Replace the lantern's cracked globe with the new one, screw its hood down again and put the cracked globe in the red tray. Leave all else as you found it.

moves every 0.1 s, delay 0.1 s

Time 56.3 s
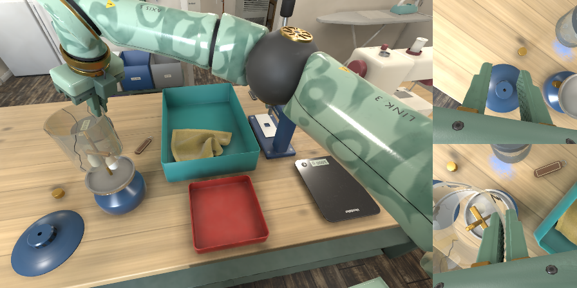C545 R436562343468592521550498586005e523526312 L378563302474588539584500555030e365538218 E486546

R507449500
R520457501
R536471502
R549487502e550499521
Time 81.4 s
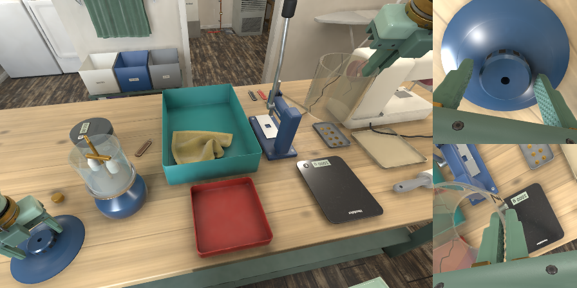C545 R582550351505592539600499492005e628530283 L395630293499600499567501574054e368559228 E486546

L500500499500500500490
L500495499500500500490
L500486499500500500490
L500473500
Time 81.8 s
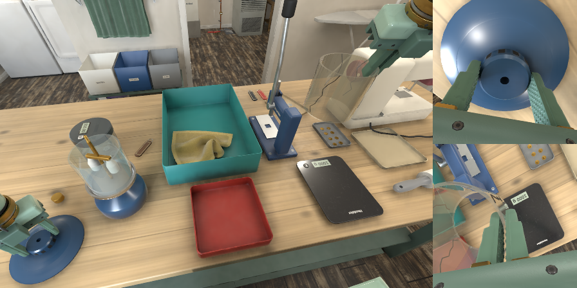C545 R582550351505592539600498492005e628530283 L395626292499600499567501574054e368558227 E486546

L501460500
L501451501500497500500
L501446501500494500500
L504445503500490499500
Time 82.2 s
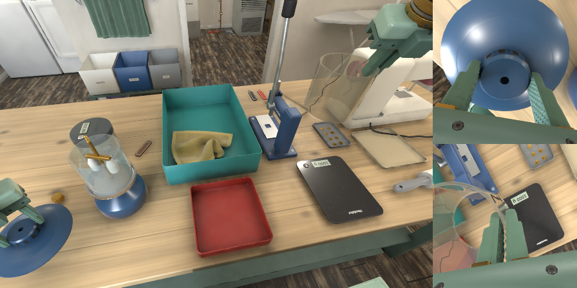C545 R582550351505592539600498492005e628530283 L395608293499600500563501577054e366551227 E486546

L505444504499484499500
L506444505499481500500
L507445505500480500500
L508445506500478500500
